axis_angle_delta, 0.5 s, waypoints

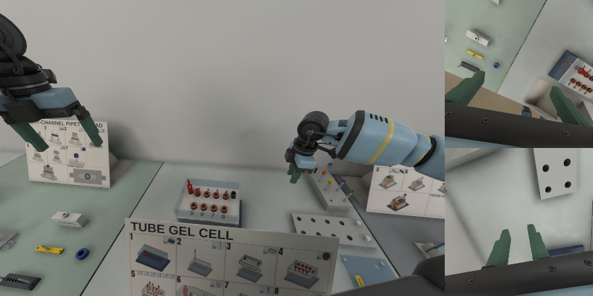R 483 -331 993, 1 0 -100, -96 28 -1, 30. L 504 298 1200, 0 0 -100, 0 -100 0, 110. Base. Camera 156 -14 1404, 79 -13 -60, -17 -99 0

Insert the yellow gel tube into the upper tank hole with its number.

right position: -0.5 -16.3 -2.0; rotation: -0.11 0.98 -0.18 0.2
left position: 0.0 0.0 0.0
base: 0.0 0.0 0.0
